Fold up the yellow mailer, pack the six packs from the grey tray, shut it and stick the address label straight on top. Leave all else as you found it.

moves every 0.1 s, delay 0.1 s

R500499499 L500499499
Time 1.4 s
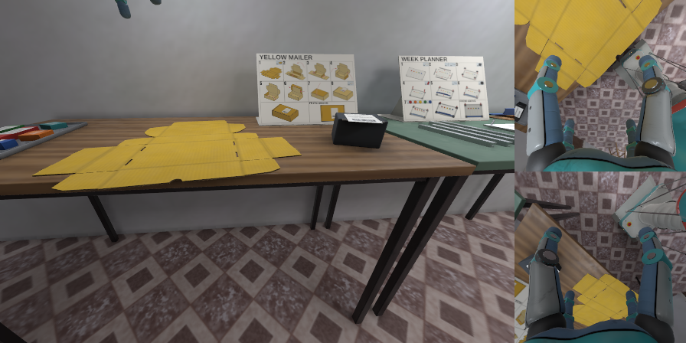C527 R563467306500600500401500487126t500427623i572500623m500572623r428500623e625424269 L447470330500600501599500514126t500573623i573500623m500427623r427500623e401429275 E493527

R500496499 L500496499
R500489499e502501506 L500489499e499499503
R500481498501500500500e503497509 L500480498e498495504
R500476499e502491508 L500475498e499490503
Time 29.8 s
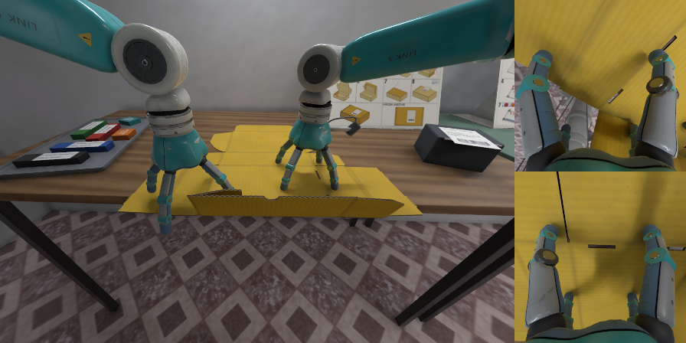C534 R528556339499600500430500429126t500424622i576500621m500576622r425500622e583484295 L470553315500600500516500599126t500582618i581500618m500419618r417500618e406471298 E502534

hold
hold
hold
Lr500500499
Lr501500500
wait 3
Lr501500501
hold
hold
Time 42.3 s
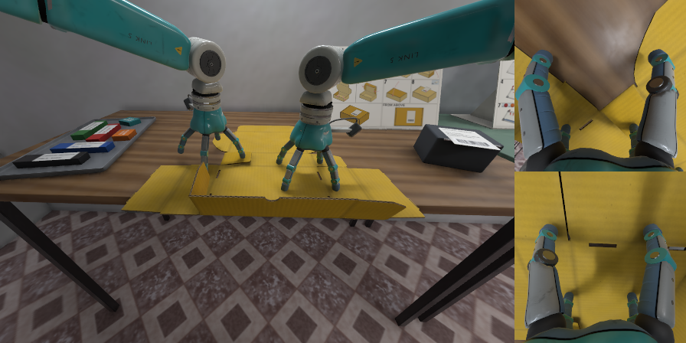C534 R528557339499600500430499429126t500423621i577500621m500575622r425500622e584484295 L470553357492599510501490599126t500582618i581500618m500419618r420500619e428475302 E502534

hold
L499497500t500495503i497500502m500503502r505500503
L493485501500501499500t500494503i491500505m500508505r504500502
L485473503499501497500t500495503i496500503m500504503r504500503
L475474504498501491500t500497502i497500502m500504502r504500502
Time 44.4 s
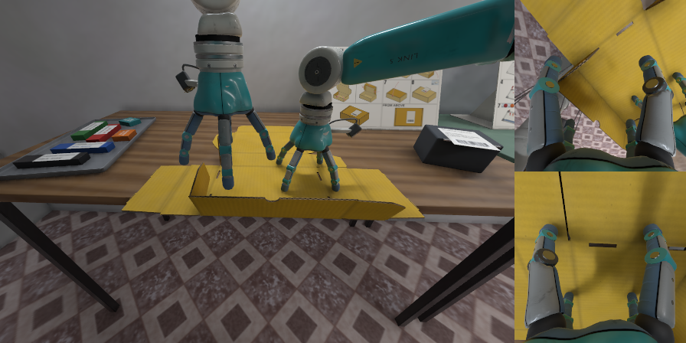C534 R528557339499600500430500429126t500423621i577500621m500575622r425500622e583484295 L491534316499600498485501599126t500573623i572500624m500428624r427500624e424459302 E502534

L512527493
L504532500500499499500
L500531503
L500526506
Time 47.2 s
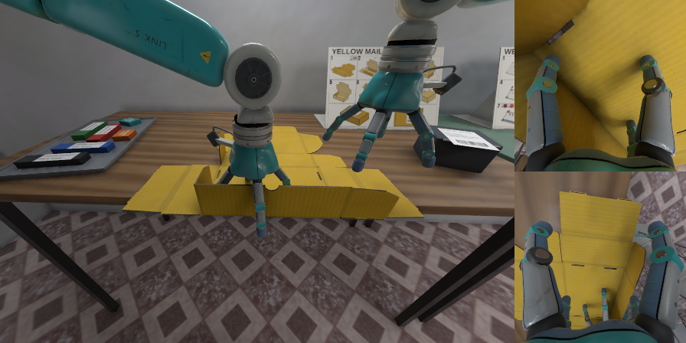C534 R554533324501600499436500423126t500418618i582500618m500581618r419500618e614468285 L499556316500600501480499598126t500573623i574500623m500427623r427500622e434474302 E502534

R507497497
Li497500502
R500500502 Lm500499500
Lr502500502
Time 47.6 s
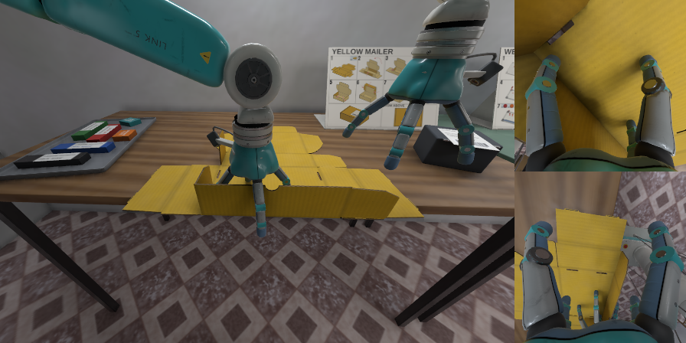C534 R560530321500600499437499422126t500418618i582500618m500581618r419500618e619466281 L499556316500600501480499598126t500573623i574500622m500428623r427500623e434474302 E502534

Li496500502
hold
L498510501
R501501502
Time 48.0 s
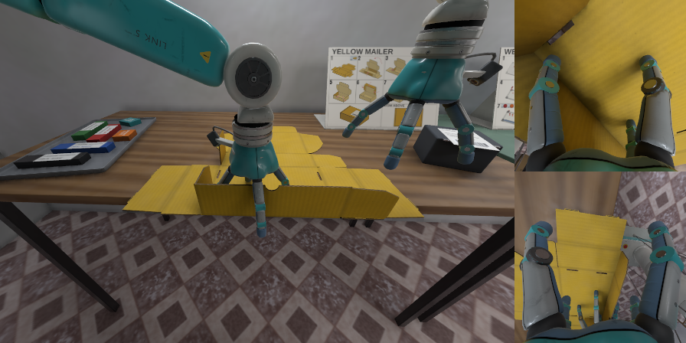C534 R560530321501600499437499423126t500418618i582500618m500581618r419500618e619466282 L499556316500600501480499598126t500573623i574500623m500427623r427500624e434474302 E502534

R501502503
Lm500501500
R500500502 Li495500501r502500500
Lt500497500
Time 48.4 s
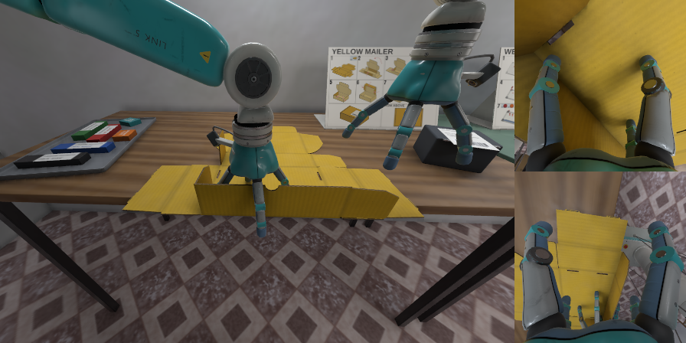C534 R560531322501600499437499423126t500418618i582500618m500581618r419500618e619467282 L499556316500600501480499598126t500573623i574500623m500427623r427500624e434474302 E502534

hold
R502501496500498500500 Lt500497501i495500502r503500501
R510504478500492500500 Lr503500501
R519506460500487500500
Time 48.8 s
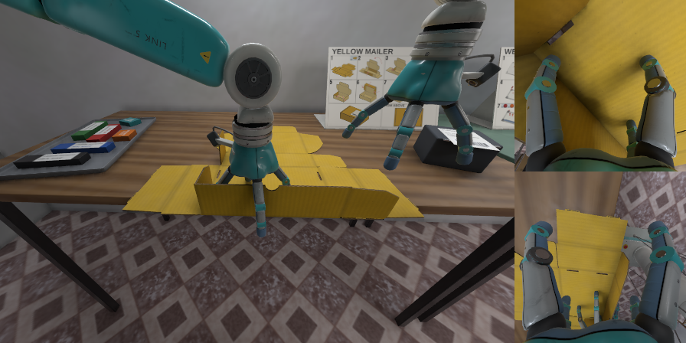C534 R560531321501600499438499422126t500418618i582500618m500581618r419500618e619467281 L499556316500600501480500598126t500573622i574500622m500428623r427500623e434474302 E502534

R523507453501485501500
R521509455500485501500
R517514462500487500500 Li494500503
R513521472500490500500 Lr504500502
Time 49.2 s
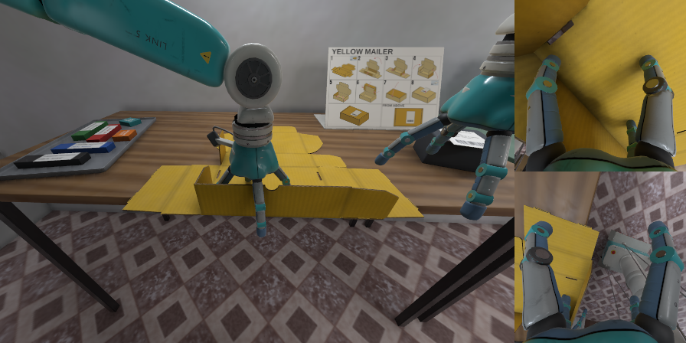C534 R569534302500600500456500410126t500418618i582500618m500581618r419500618e632466269 L498556316500600501480499598126t500573623i574500623m500428623r427500622e434474302 E502534

R507531487 Lt500496502
R502537501499498500500e497518504 Lm500499500
R500534512499498500500 Li494500502
R500526521500496500500
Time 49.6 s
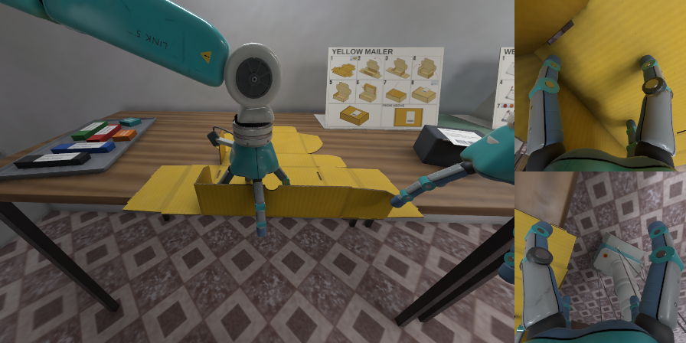C534 R573547295500600500465500407126t500419618i582500618m500581618r419500618e635471265 L499556316500600501480499598126t500573623i573500623m500427623r427500623e434474302 E502534

R499514531500494500500
R496503539500492500500 Lm500501501
R489499542500490500500 Li493500502
R481500538500488500500
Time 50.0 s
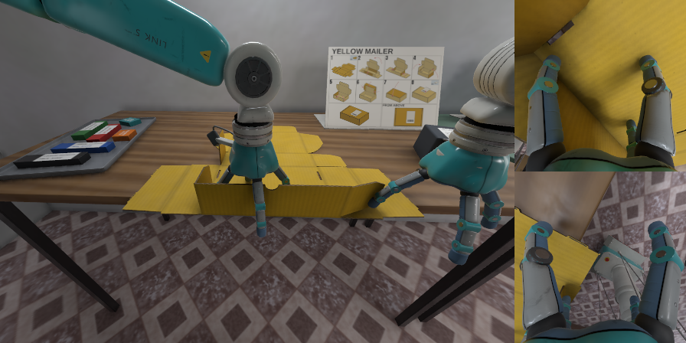C534 R572554307500600500473500404126t500419618i582500618m500581618r419500618e629476271 L499556316500600501480499598126t500573623i573500623m500426623r427500623e434474302 E502534

R472500531500488500500r499500499
R466500524501487500500 Li493500503m500501500r505500502
R462500514501486500500r498500499
R460500502500486500500e472502519 Lm500501500
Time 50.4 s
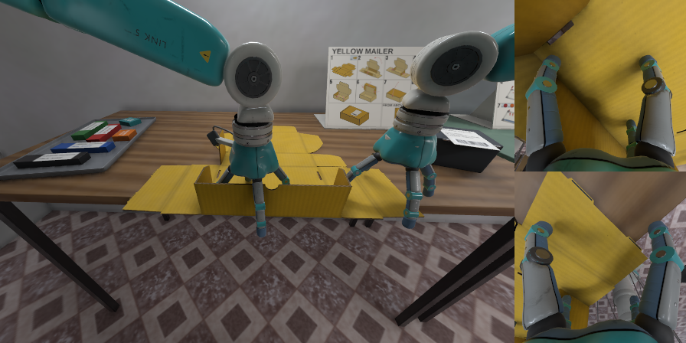C534 R560554321500600500492500400126t500418618i582500618m500581618r420500619e617479282 L499556316500600501480499598126t500573623i573500623m500427624r427500623e434474302 E502534

R463499488500486500500r497500499
R469498481500486500500
R483499487500492500500r497500498
hold
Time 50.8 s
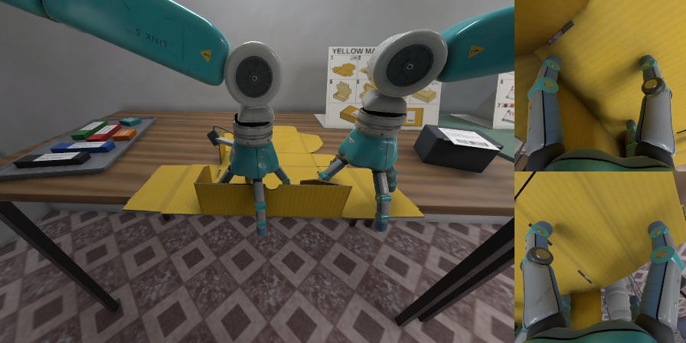C534 R544554317500600500514500401126t500418618i582500618m500581618r419500618e608480288 L499556316500600501480499598126t500573623i573500623m500428624r427500623e434474302 E502534

Lm500499500
hold
Lm500499500
Li492500503m500500499
Rr499500500
hold
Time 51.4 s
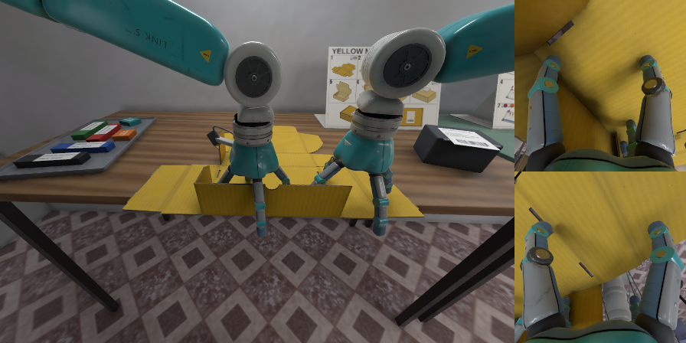C534 R543554316500600500516500401126t500418618i582500618m500581618r417500617e607480288 L499556316500600501480499598126t500573623i573500623m500427623r427500623e434474302 E502534

hold
Rr501500500 Lr506500503
hold
Rr501500500
Lm500500501
Lt500496502
Rr500500501 Lm500501501
Lr506500502
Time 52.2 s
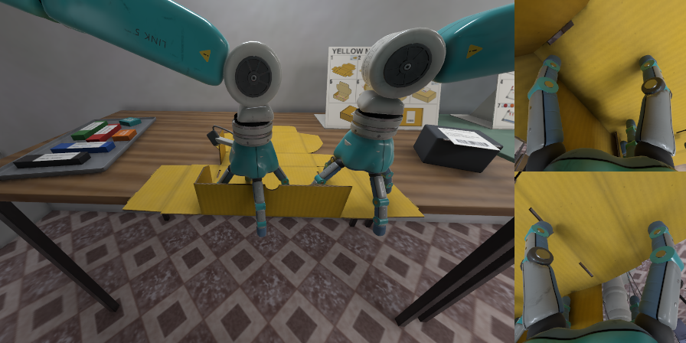C534 R543554316500600500516500401126t500418618i582500618m500581618r418500617e607480288 L499556316500600501480499598126t500573623i573500623m500426623r427500624e434474302 E502534

Lt500496501
R503500503500501500500 Lm500501500
R516501513500507500500 Li491500503r506500501
R529501520500513500500r501500500 Lm500501500
R538501514500515500500
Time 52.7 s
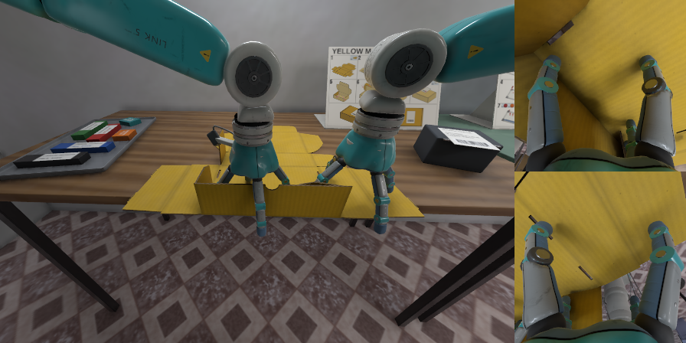C534 R546554318500600500511500401126t500418618i582500618m500581618r418500618e609480287 L499556316500600501480499598126t500573623i573500623m500428623r427500623e434474302 E502534

R541500506500514500500 Lr506500502
R539498509500510500500
R534497518499505499500 Lm500499500r506500503
R530497533499500497500
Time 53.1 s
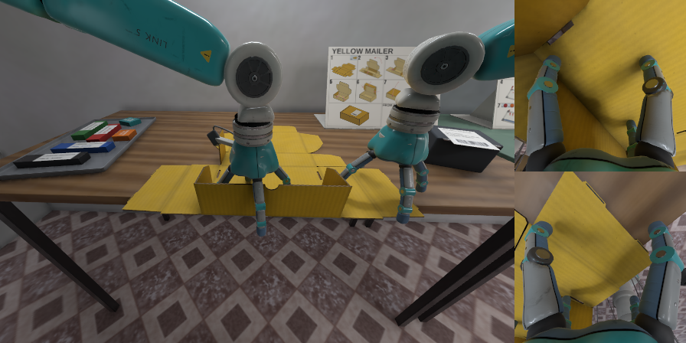C534 R563554323500600500491500400126t500418618i582500618m500581618r419500618e618478281 L498556316500600501480499598126t500573623i573500623m500428623r427500622e434474302 E502534

R528496545500497496500 Lt500495502
R526495550500496497500
R525496549500496497500
R524498546500496497500
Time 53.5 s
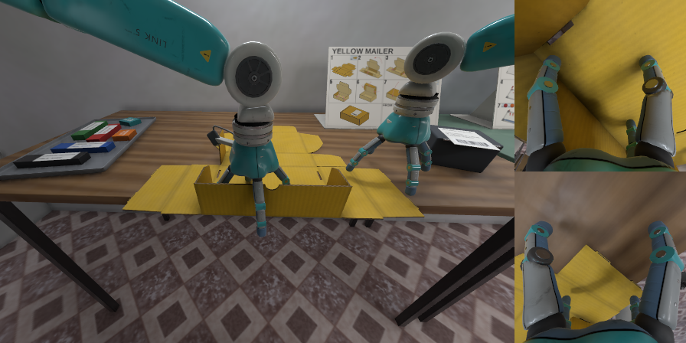C534 R576552340504600500494500400126t500418618i582500618m500581618r419500618e614477284 L499556316500600501480499598126t500573623i573500623m500427623r427500623e434474302 E502534

R520502539500496497500
R510509524
R501515509
R499511502
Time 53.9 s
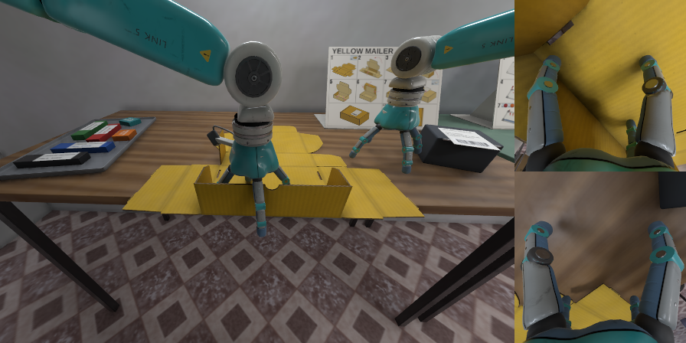C534 R584553356507600499499499400126t500418618i582500618m500581618r419500618e602480290 L499556316500600501480499598126t500573623i573500623m500427623r427500623e434474302 E502534

Lr506500503
Li490500504
hold
Lm500501500
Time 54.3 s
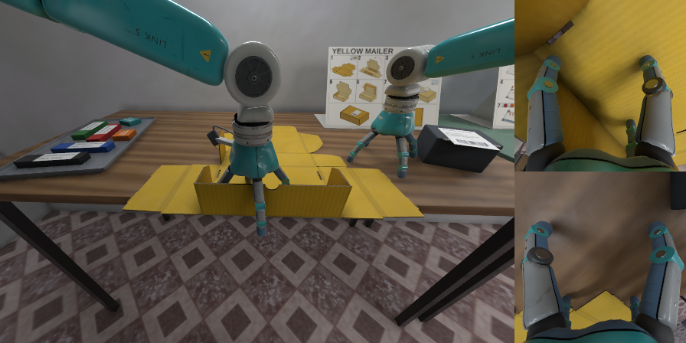C534 R583556356508600500499500400126t500418618i582500618m500581618r419500618e601482291 L499556316500600501480499598126t500573623i573500623m500427623r427500623e434474302 E502534

R500502501 Li490500503r506500502
R500504501
R500505500
R500499501
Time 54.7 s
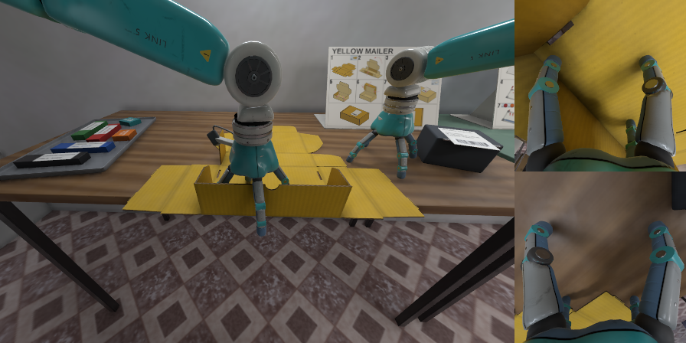C534 R583557356508600500498500400126t500418618i582500618m500581618r418500618e601482291 L499556316500600501480499598126t500573623i573500623m500428623r427500623e434474302 E502534

Lr506500502
R500500501
hold
hold
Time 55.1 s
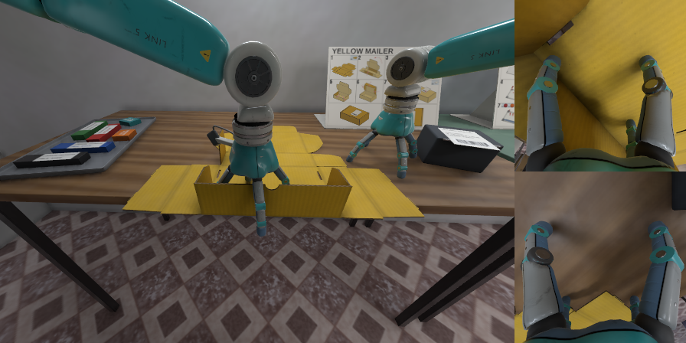C534 R583556356508600500498500400126t500418618i582500618m500581618r418500618e601482291 L499556316500600501480499598126t500573623i573500623m500428623r427500623e434474302 E502534

hold
R495500500
R489500500
R487501501
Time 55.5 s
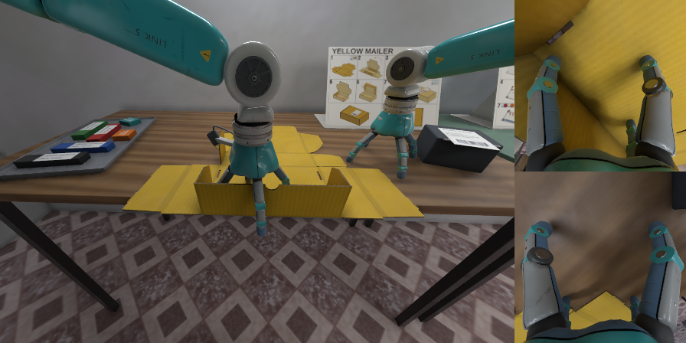C534 R583556356508600500498500400126t500418618i582500618m500581618r418500618e601482291 L499556316500600501480499598126t500573623i573500623m500428623r427500623e434474302 E502534

R488501502 Li490500504m500499501
R491501501
R494502501500500501500r494500497
R494499501500500507500r490500495
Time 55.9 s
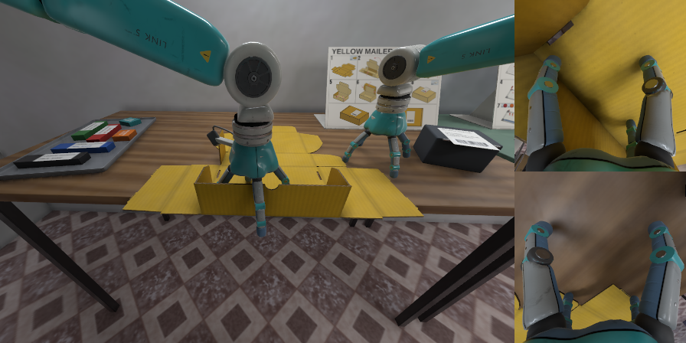C534 R579556356507600500498500400126t500418618i582500618m500581618r426500621e599482291 L498556316500600501480499598126t500573623i573500623m500426623r427500623e434474302 E502534

R491494501500500513500r488500494 Lm500502500
R485488501500499517500r485500493
R478486501501499518500r481500491 Lm500501499
R470484501502499512500r476500488 L498509500i490500503
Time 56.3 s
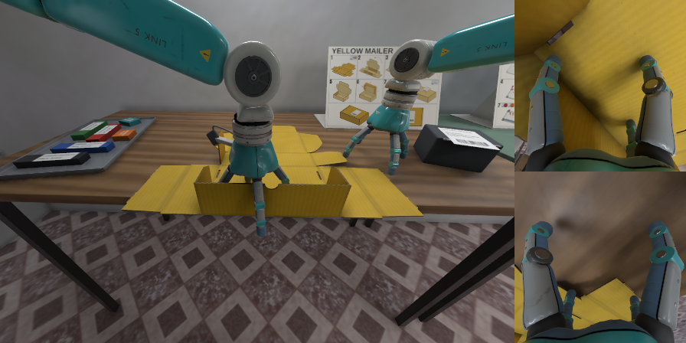C534 R576553356491600500498500400126t500419618i582500618m500581618r433500624e603482290 L498556316500600501480499598126t500573623i573500623m500428624r427500623e434474302 E502534

R463482500503499504500r470500485
R466482501505500495500r496500497
R465486500506501488500r505500503
R462495501504501483500r508500505
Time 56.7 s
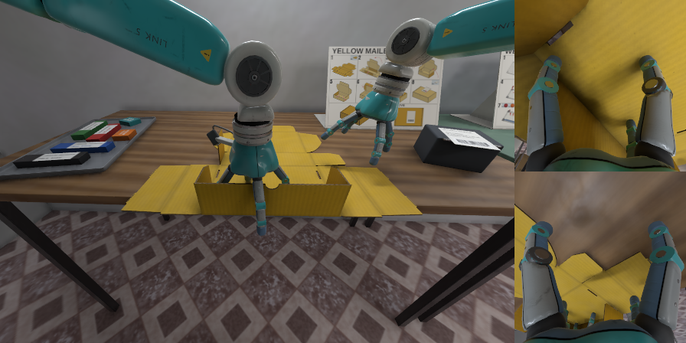C534 R562546356484599505499505400126t500419618i582500618m500581618r410500613e603479290 L498556316500600501480499598126t500573623i572500623m500428623r427500623e434474302 E502534

R462505501503502482500 Lm500499500
R469518501502501488500r503500502 L498510499r507500502
R479526501501500495500
R490519500
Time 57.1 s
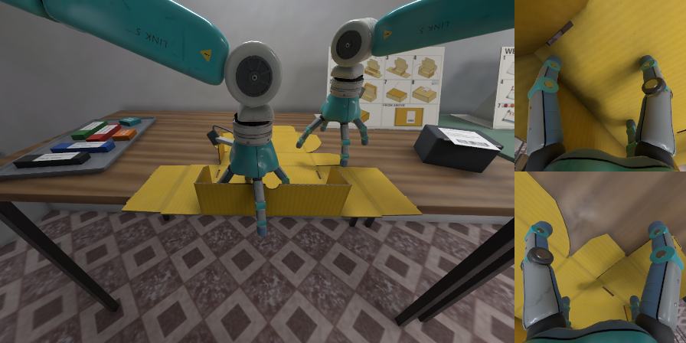C534 R547548356507599511499511401126t500418618i582500618m500581618r417500617e588478296 L499556316500600501480499598126t500573623i572500623m500427623r427500623e434474302 E502534

R497506500
Lm500501500
R501500501
Lr507500503
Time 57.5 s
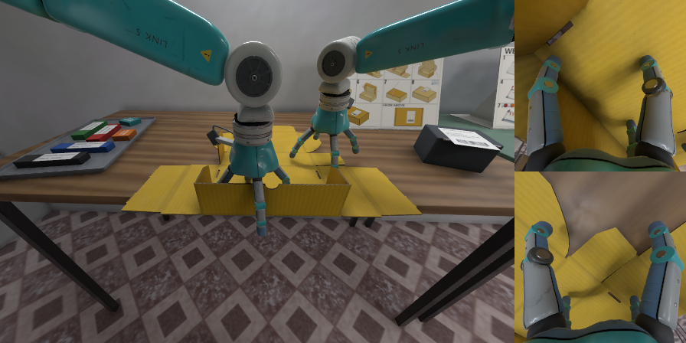C534 R544553356508599511499511401126t500419618i582500618m500581618r418500618e584481296 L498556316500600501480499598126t500573623i572500623m500427623r427500623e434474302 E502534

Li491500503
hold
hold
hold
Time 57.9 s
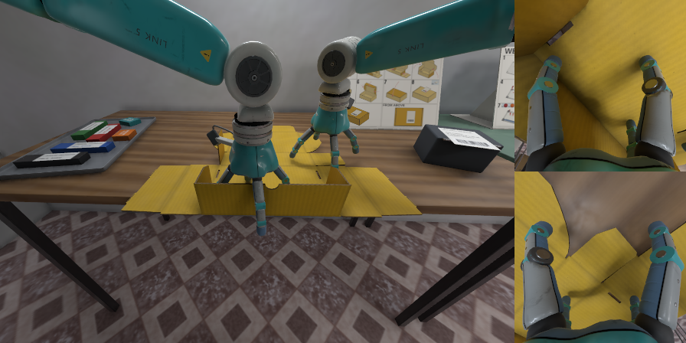C534 R544553356508599511499511401126t500419618i582500618m500581618r418500618e584481296 L498556316500600501480499598126t500573623i572500623m500428623r427500623e434474302 E502534

hold
hold
hold
Lm500500501
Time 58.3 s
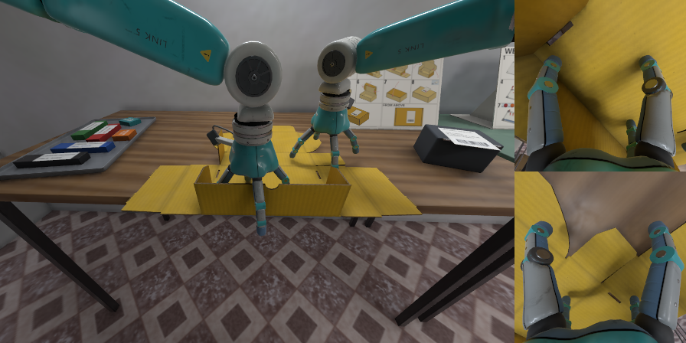C534 R544553356508599511499511401126t500419618i582500618m500581618r418500618e584481296 L498556316500600501480499598126t500573623i572500623m500427623r427500623e434474302 E502534

Lr507500503
hold
hold
hold
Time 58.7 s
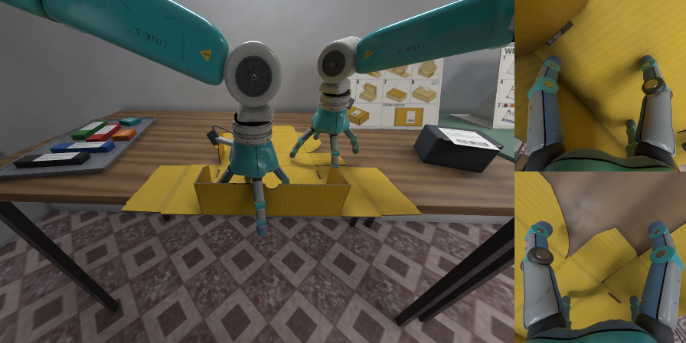C534 R544553356508599511499511401126t500419618i582500618m500581618r418500618e584481296 L498556316500600501480499598126t500573623i572500623m500427623r427500623e434474302 E502534

hold
R500499500 Lt500496502
Li492500503
hold
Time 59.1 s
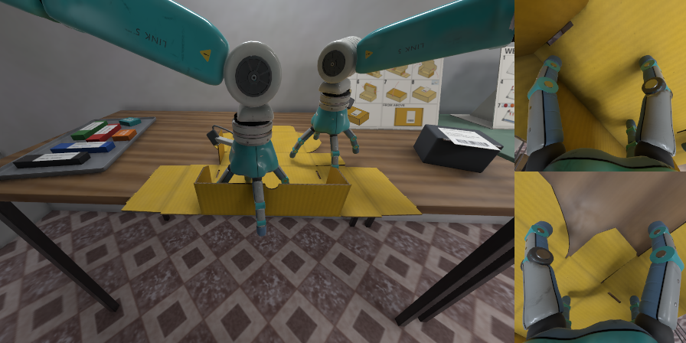C534 R544553356508599511499511401126t500419618i582500618m500581618r418500618e584481296 L498556316500600501480499598126t500573623i572500623m500427624r427500623e434474302 E502534

Lm500501499
hold
R500496501 Lt500496501m500500499
R504477501
